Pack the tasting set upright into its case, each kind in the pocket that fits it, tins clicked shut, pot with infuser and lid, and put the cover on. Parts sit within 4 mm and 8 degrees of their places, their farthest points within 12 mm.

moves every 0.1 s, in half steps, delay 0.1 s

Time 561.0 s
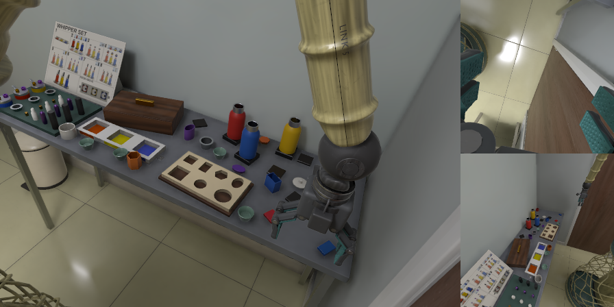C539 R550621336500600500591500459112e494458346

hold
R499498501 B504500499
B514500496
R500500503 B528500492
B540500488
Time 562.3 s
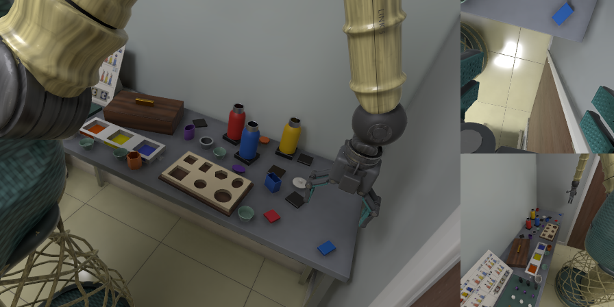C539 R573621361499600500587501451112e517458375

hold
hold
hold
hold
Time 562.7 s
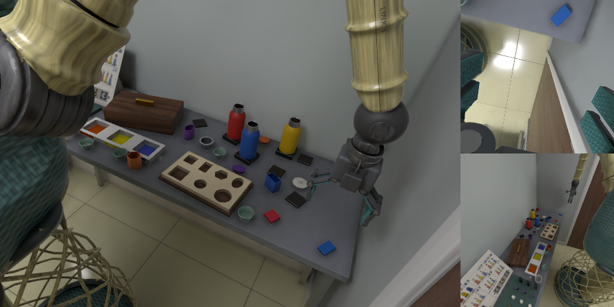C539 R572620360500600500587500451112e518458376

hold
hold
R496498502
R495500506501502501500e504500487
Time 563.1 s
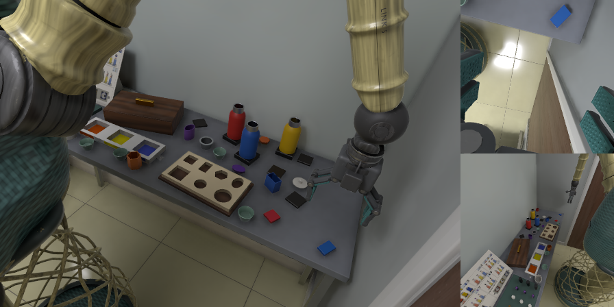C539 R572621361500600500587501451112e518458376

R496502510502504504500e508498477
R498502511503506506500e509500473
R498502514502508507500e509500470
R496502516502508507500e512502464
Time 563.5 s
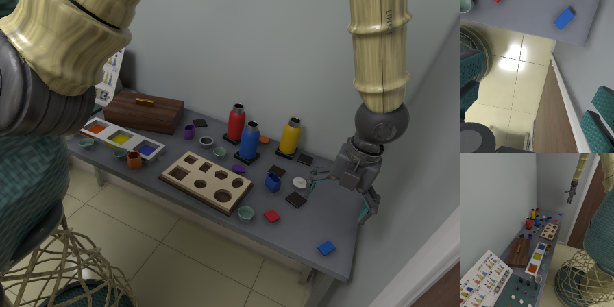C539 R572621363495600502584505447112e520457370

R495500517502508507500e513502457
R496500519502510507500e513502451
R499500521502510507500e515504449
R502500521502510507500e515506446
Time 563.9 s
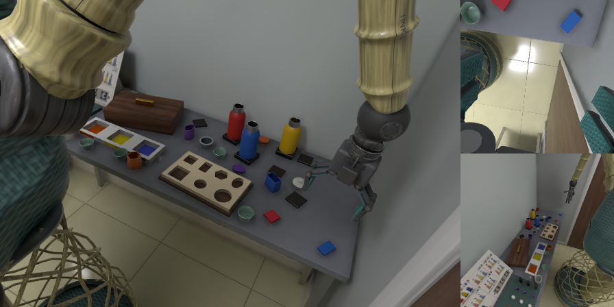C539 R571622367490599503580510441112e522458360

R502498521499512507500e517508444
R506496520499512504500e517510441
R511494521497512503500e517512441
R513494518497514500500e515514440
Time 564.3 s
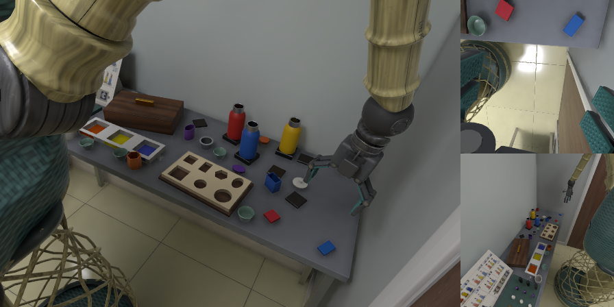C539 R573621372486599503574512434112e526460348

R518492519499514499500e514516442
R520492519497514497500e515518446
R523492519496514496500e515518449
R526490519496514493500e513518451
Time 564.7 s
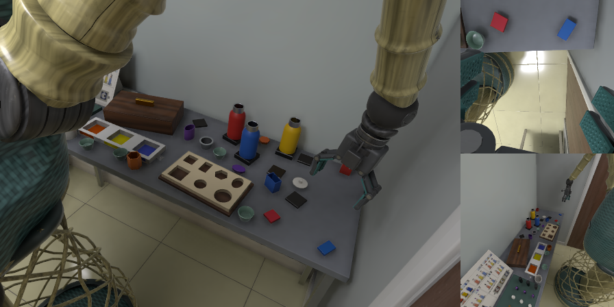C539 R578620376488599501566509426112e529464336

R526488516497512492500e510518454
R526488516500512492500e510518457
R525488515500512492500e510516463
R523488513500512492500e507516469
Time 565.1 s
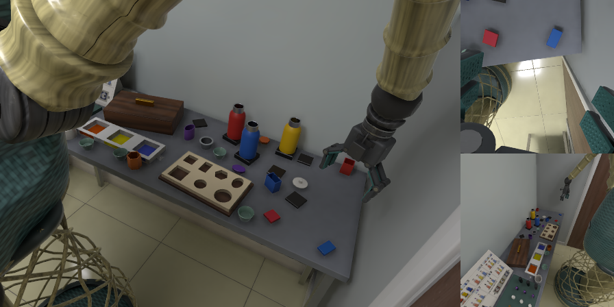C539 R584617379494600500560504420112e531467326

R522490512498510493500e508514474
R519492509498508493500e505512480
R513492507500506494500e504508484
R509494505501504496500e502504489
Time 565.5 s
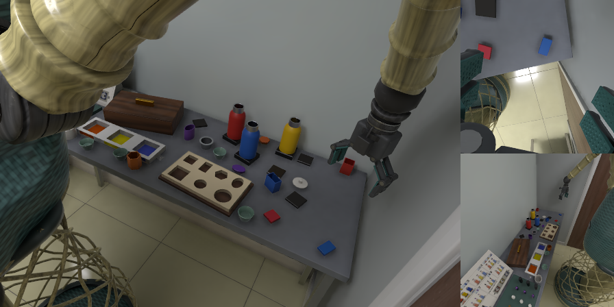C539 R588616381499600500554500416112e533470322

Re501502496
R499498501
hold
hold
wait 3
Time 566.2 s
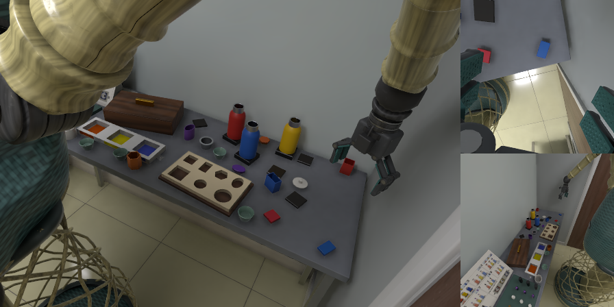C539 R589615381500600500554500416112e533470321

R496498502
hold
R499498501
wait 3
R497506500e500508500
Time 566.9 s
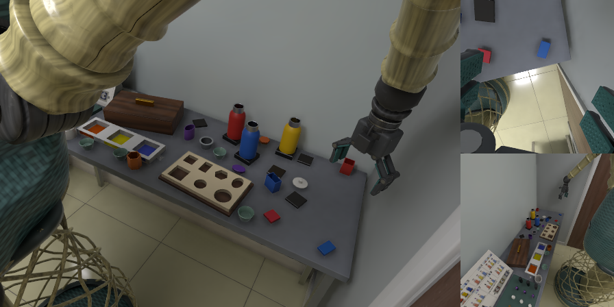C539 R589615381500600500554500416112e533470321

R497518500e500520500
R499528499e500530500
R500536500e500536500
R499544501e503542503
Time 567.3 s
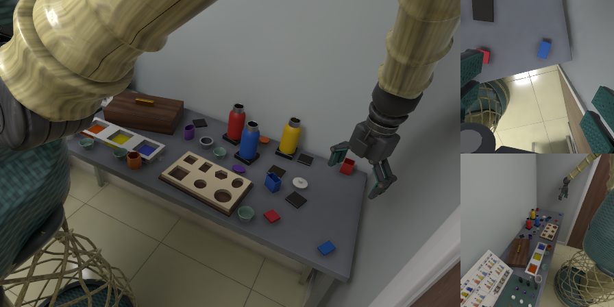C539 R589620381500600500554500416112e533476321

R499550501e504546504
R499546501e503544503
R497542500e500542500
R497538500e499540499
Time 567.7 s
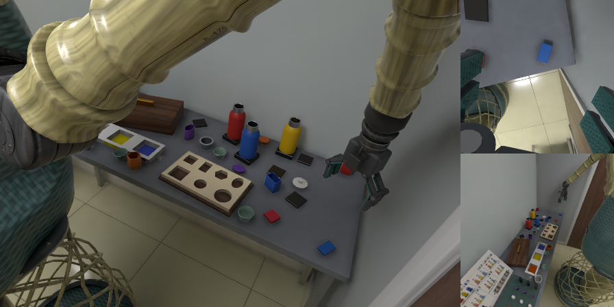C539 R589631381500600500554500416112e534486322

R499538499e500540500
R500536500e500540500
R499538501e500540500
R499538501e499540499
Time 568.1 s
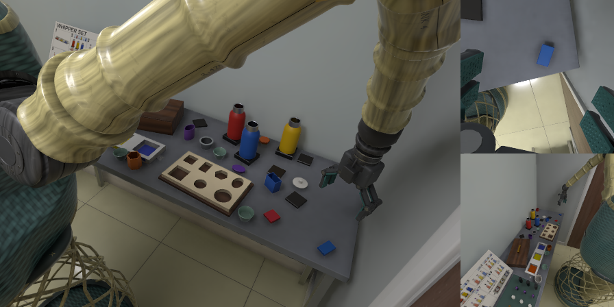C539 R589640381500600500554500416112e533495322

R497538500e499540499
R497538500e500540500
R500540500e501540501
R500540500e501542501
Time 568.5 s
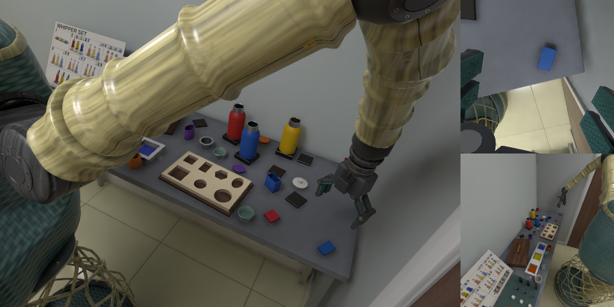C539 R589649381500600500554500416112e534504322

R499538501e499540499
R497538500e499540499
R497540500e500542500
R499538501e500540500
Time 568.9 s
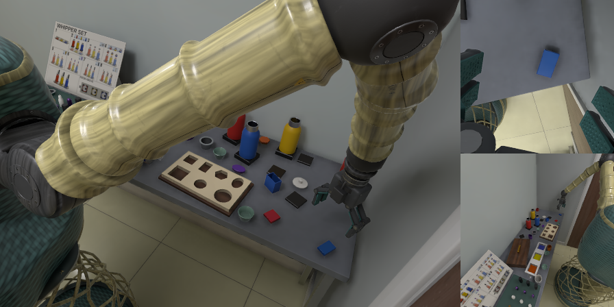C539 R589658381500600500554500416112e533513322

R500536500e500540500
R499532499e497538497
R497526500e494536495
R499516501e496524496
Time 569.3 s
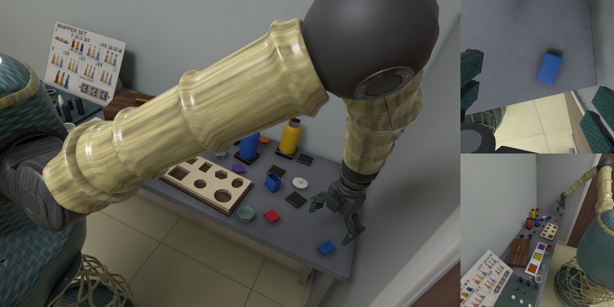C539 R589666381500600500554500416112e533522321

R499506501e500508500
Re501500501
hold
hold
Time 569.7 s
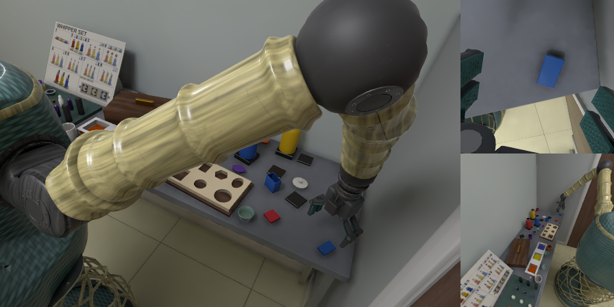C539 R589668381500600500554500416112e533523321

hold
R504506490500500500460e499496513
R509516481500500500460e501494528
R511536480499500499460e510500545
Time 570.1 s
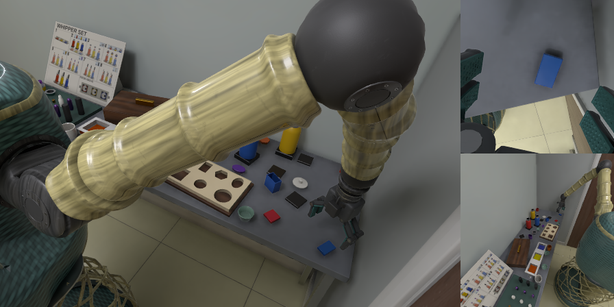C539 R590669379500600500554500416100e533522324

R511554483499500499460e519508559
R508554488500500500470e520514557
R501544496500500500500
R497530500
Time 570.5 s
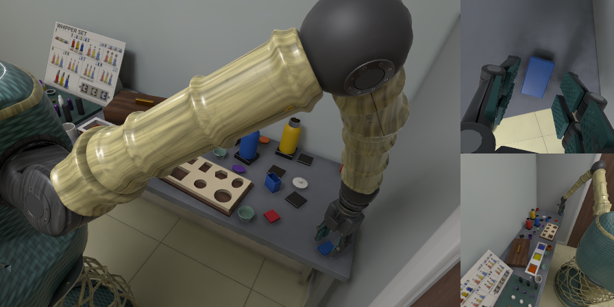C539 R592681377500600500553500415046e537525335

R497520500
hold
R500502500
hold
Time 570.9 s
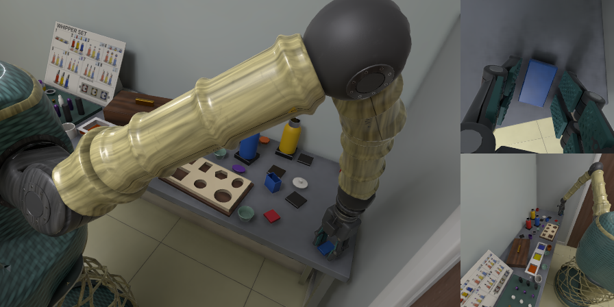C539 R592684377500600500553500415046e538526336

hold
R499498501500500500472
R499500501
hold
hold
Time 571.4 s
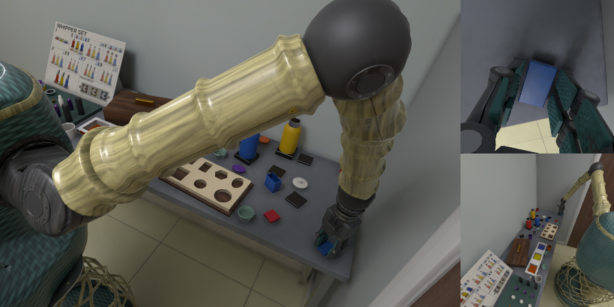C539 R592684377500600500553500416029e538526336

R497498500
R497488503
R495474509
R484462526500496500500
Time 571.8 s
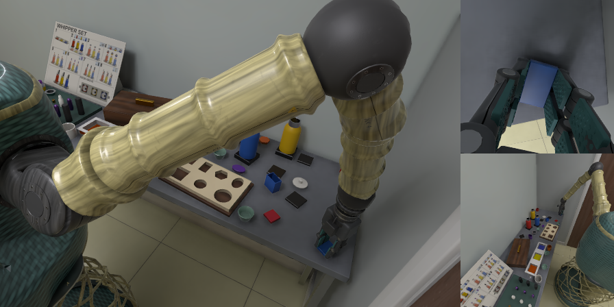C539 R591682377500600500553500415029e537525336

R473458546500488500500
R471466552499478499500
R475474550500468500500e492490503
R476480546500464500500e498498490
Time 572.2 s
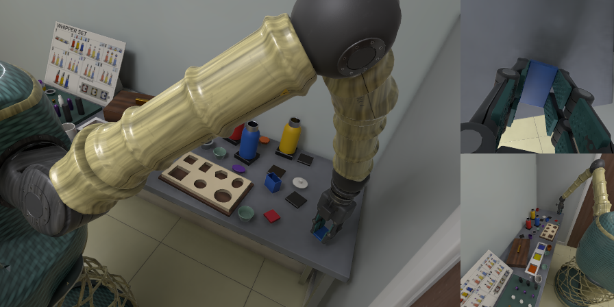C539 R586674387501600499564499423029e533520339

R477482542500464500500e498500490
R477484542500464500500e500500494
R476482543500464500500e501502496
R476484543500464500500e501502499
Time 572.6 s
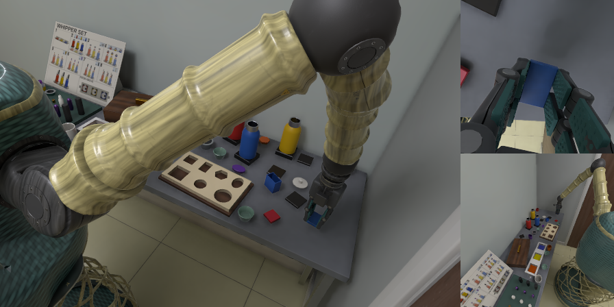C539 R581671396501600499583499444029e533520338

R477486542501464501500e501504499
R477486542501464501500e504504498
R477486542500464500500e506504497
R477486542500464500500e506506500
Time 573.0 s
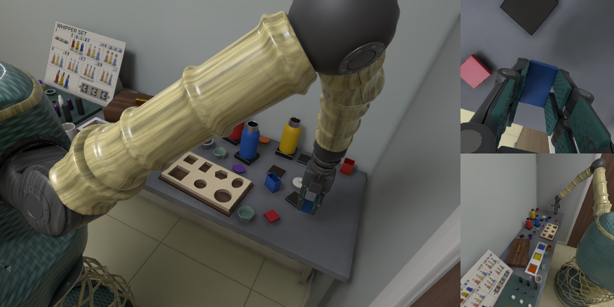C539 R577667405500600500595500469029e533520338

R477486542500464500500e506508503
R477486542500466500500e507508501
R476486543500464500500e507508501
R476486543500464500500e507508504
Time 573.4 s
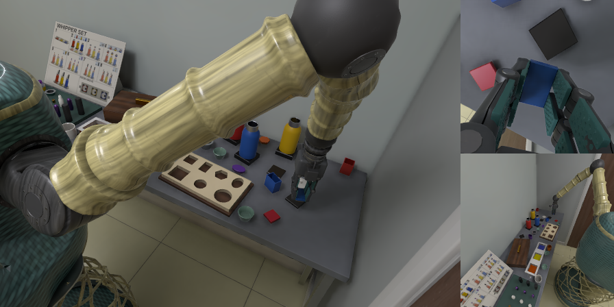C539 R572665415500600499600500496029e535522339

R477488542500464500500e509510505
R476488540500464500500e509510505
R476488543501464501500e510510507
R476488543500464500500e510510510
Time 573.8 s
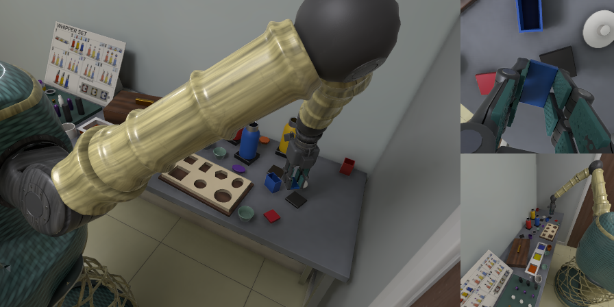C539 R566662424500600499597500524029e536524341

R476490546501466499500e509512514
R472490550501470499500e506508522
R471492552500476500500
R476500543500486500500
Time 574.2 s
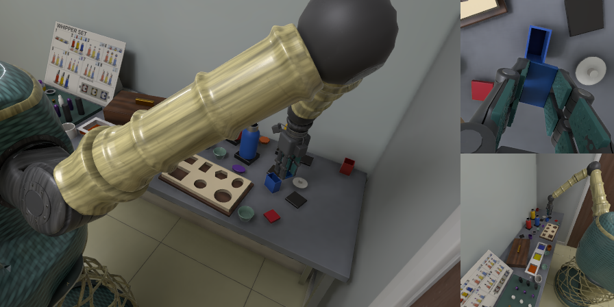C539 R561660434501600500588500548029e538525347

R484506529501496501500
R493504513
hold
hold
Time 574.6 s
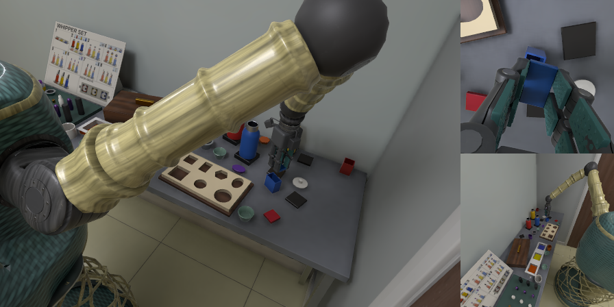C539 R558661440500600500586500551029e538526350

hold
R496510496
R493522490500498500500
R493536490500496500500
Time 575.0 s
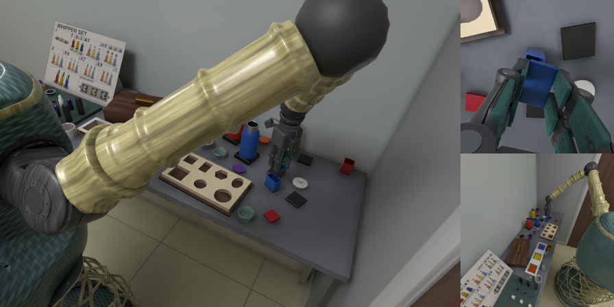C539 R558663439500600500586500551029e539526350

R494544492500496500500
R496538496e510516515
R497528500e509512511
R499522499e506510511
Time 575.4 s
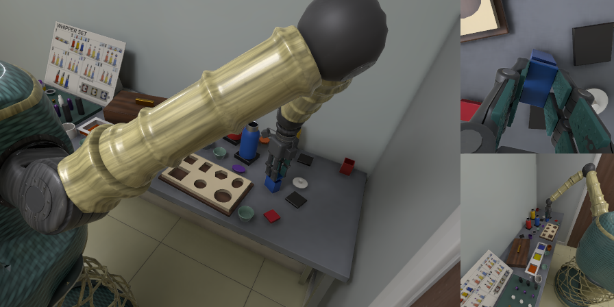C539 R557671438500600500585500553029e541529354

R499518499e505508510
R499520499e506508511
R499526499e506510514
R499528499e503510514
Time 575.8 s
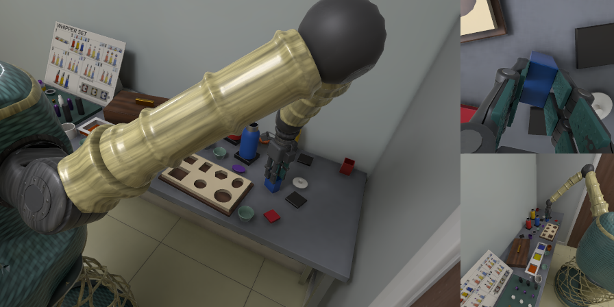C539 R557673438500600500585500553029e541530355

Re505510513
hold
hold
R499520499
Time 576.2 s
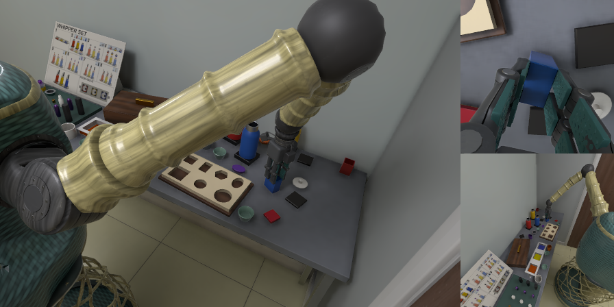C539 R557673438500600500585499553029e541530355

R499510499
R499494499
R499478499
R499470501e495490485
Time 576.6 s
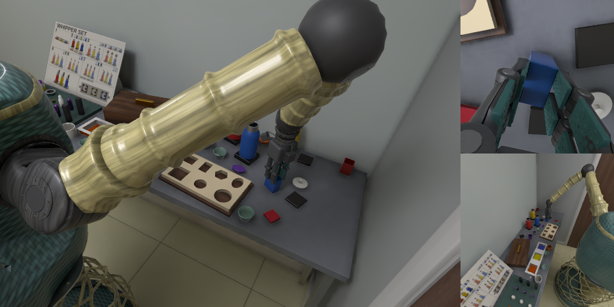C539 R557671438500600500585500553029e540529353

R497474500e495492487
Re497496494
R500496500
hold
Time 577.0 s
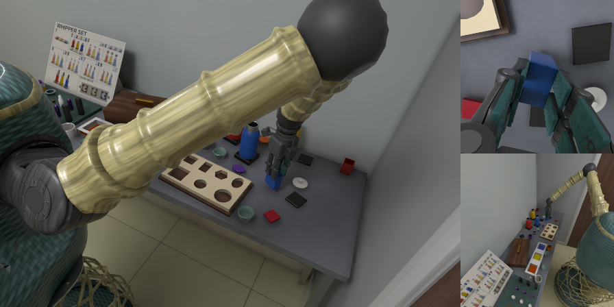C539 R557668438500600500585500553029e540528351

hold
hold
R499500501
R499500501
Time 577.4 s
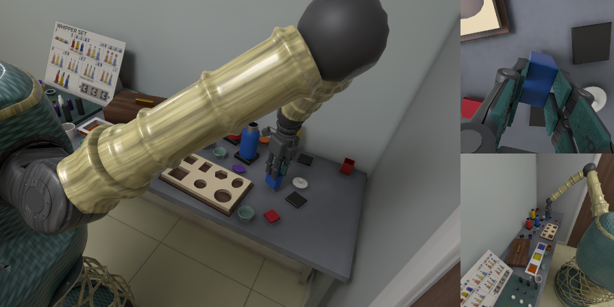C539 R557668438500600500585500553029e540528351

R493492502
R486482503
R471470508499506499500
R454464514500514500500e472466509
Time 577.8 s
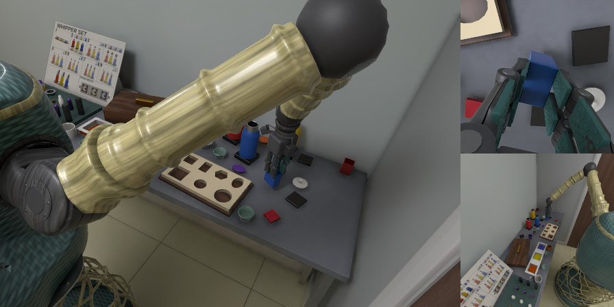C539 R554665438500600500586500551029e537525352

R445464517500524500500e467462515
R445466514500530500500
R447470516501534501500
R445472514501536501500
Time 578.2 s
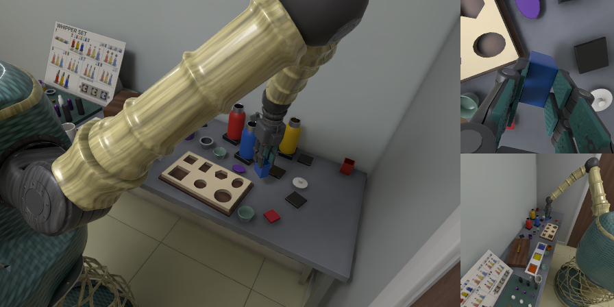C539 R542657442501600500595499531029e528515357

R444474516499534501500
R441476516499534501500
R443482517501534501500
R441488516501536501500e456470533
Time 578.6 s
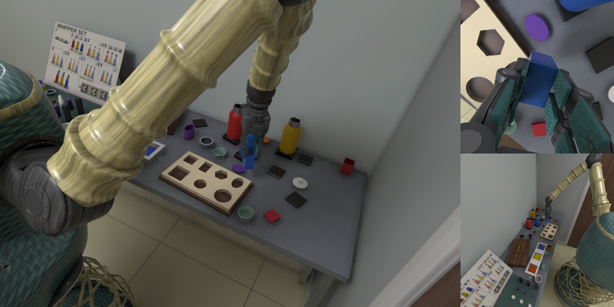C539 R529652445501600500600499505029e517506364

R441492516501536501500
R440498518501534501500
R438504519499534501500
R438508516499534501500
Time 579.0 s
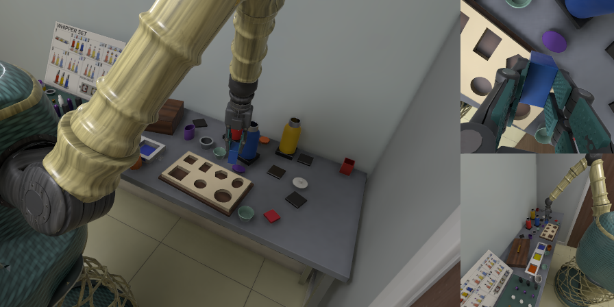C539 R516652449501600500597499477029e505500375

R440512515501534501500
R442516515501534501500
R441522516501530501500
R441526519501522501500
